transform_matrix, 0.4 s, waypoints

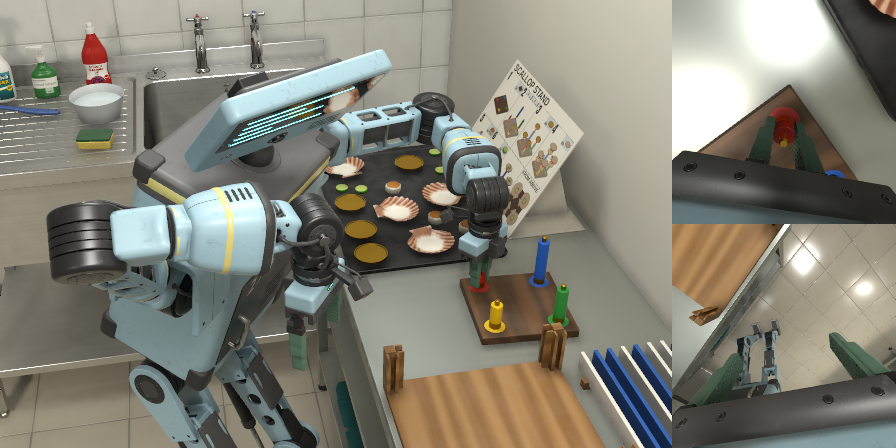R 333 -275 1190, 0 0 -100, 0 -100 0, 110. L 438 292 945, 0 -1 -100, 32 95 0, 23. Base. Camera 807 -1209 2092, -35 76 -55, 91 42 -1
right matrix: 1.000 0.001 -0.001 0.333 0.001 -1.000 -0.001 -0.275 -0.001 0.001 -1.000 1.190; gripper: 0.110
left matrix: -0.948 0.319 0.001 0.438 0.319 0.948 -0.005 0.292 -0.003 -0.005 -1.000 0.945; gripper: 0.023
base: 0.000 0.000 0.000

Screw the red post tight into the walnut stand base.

right matrix: 1.000 0.000 0.000 0.333 0.000 -1.000 0.000 -0.274 0.000 0.000 -1.000 1.190
left matrix: -0.341 0.940 -0.002 0.438 0.940 0.341 -0.007 0.292 -0.006 -0.005 -1.000 0.945; gripper: 0.013
